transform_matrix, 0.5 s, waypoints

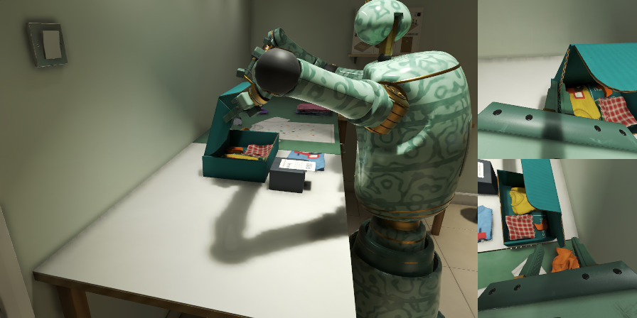R 643 -220 1086, 29 60 -74, 87 16 47, 55. L 562 186 1005, 78 -3 -62, -10 -99 -8, 2. Base. Camera 91 1106 1266, 40 -84 -37, -91 -42 0
right matrix: -0.404 0.869 0.285 0.643 0.779 0.164 0.605 -0.220 0.479 0.466 -0.744 1.086; gripper: 0.055
left matrix: 0.616 -0.100 0.782 0.562 -0.129 -0.991 -0.025 0.186 0.777 -0.085 -0.623 1.005; gripper: 0.002
base: 0.000 0.000 0.000

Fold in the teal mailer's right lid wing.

right matrix: -0.370 0.924 0.098 0.693 0.731 0.224 0.645 -0.231 0.574 0.311 -0.758 1.074
left matrix: 0.611 -0.101 0.785 0.563 -0.130 -0.991 -0.026 0.186 0.781 -0.086 -0.619 1.005; gripper: 0.000
